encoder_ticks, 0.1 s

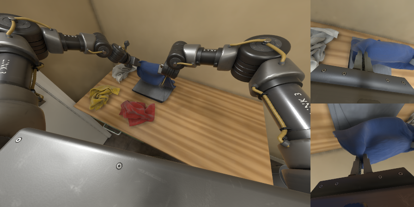R joints 94 -3 -105 80 -59 -36 -11, 667 59 992, 70 15 -70, -6 99 16, 8. L joints 101 41 -122 91 -25 -10 -58, 714 260 994, 63 -31 -71, -33 -94 11, 4. Torso joints 760. Base. Head 12 56. Camera 120 15 1444, 55 12 -83, 21 -98 0
3120,2018,854,2961,1378,1639,1923,8,3202,2514,662,3082,1768,1933,1385,4,760,0,0,2048,2184,2686

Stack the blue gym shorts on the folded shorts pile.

3101,2008,849,2991,1357,1605,1964,7,3185,2542,656,3126,1786,1897,1371,0,761,0,0,2048,2186,2684
